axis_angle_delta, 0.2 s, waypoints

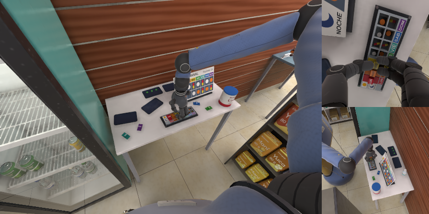R 639 -240 28, 0 0 -100, -92 -39 0, 6, tips 0 -15 159, 15 11 161, -15 15 160. Base. Camera 134 -23 686, 66 -14 -74, -21 -98 0

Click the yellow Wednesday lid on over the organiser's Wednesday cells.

position: 0.0 0.0 -0.3; rotation: 0.19 0.11 0.98 0.2; gripper: 0.0; thumb: 0.0 0.4 -0.2; index: 0.0 0.0 0.0; middle: 0.0 -0.6 -0.3
base: 0.0 0.0 0.0
